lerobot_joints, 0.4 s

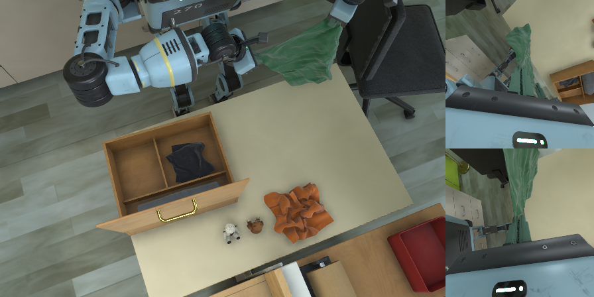R joints 130 24 -90 119 106 -52 5, 357 73 1043, -9 60 -79, 99 1 -11, 2. L joints 161 49 -103 103 131 -108 101, 397 250 1183, -16 -2 -99, 68 -73 -10, 2. Torso joints 405. Base. Camera 902 -242 2017, -31 13 -94, 35 94 1
{"right_j1.pos": 129.7, "right_j2.pos": 24.2, "right_j3.pos": -90.1, "right_j4.pos": 118.8, "right_j5.pos": 106.2, "right_j6.pos": -51.5, "right_j7.pos": 4.9, "right_grip.pos": 2, "left_j1.pos": 160.6, "left_j2.pos": 48.6, "left_j3.pos": -102.5, "left_j4.pos": 103.2, "left_j5.pos": 131.3, "left_j6.pos": -107.9, "left_j7.pos": 100.9, "left_grip.pos": 2, "t1.pos": 405.4, "forward.pos": 0.0, "left.pos": 0.0, "turn_left.pos": 0.0}

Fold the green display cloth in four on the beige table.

{"right_j1.pos": 134.9, "right_j2.pos": 22.8, "right_j3.pos": -88.8, "right_j4.pos": 118.6, "right_j5.pos": 113.8, "right_j6.pos": -61.5, "right_j7.pos": 5.7, "right_grip.pos": 0, "left_j1.pos": 158.8, "left_j2.pos": 53.8, "left_j3.pos": -100.3, "left_j4.pos": 111.3, "left_j5.pos": 132.8, "left_j6.pos": -105.9, "left_j7.pos": 120.5, "left_grip.pos": 2, "t1.pos": 404.2, "forward.pos": 0.1, "left.pos": 0.0, "turn_left.pos": 0.0}
